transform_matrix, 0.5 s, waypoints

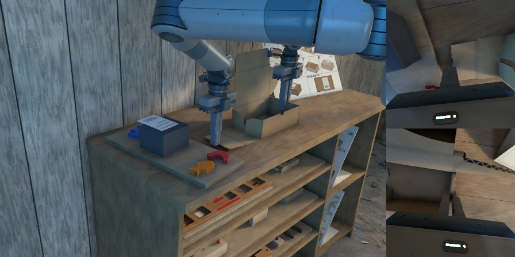R 630 -139 54, 0 -1 -100, 15 -99 1, 8. L 572 239 20, 0 2 -100, 16 -99 -2, 0. Base. Camera -346 960 583, 75 -52 -41, -56 -83 3
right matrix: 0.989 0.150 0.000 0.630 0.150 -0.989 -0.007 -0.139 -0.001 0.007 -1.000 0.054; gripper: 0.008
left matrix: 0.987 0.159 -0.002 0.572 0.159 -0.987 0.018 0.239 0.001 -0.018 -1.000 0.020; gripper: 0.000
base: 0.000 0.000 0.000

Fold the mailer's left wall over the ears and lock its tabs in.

right matrix: 0.988 0.153 -0.001 0.629 0.153 -0.988 0.003 -0.136 0.000 -0.003 -1.000 0.046; gripper: 0.000
left matrix: 0.988 0.154 0.000 0.576 0.154 -0.988 -0.001 0.210 0.000 0.001 -1.000 0.058
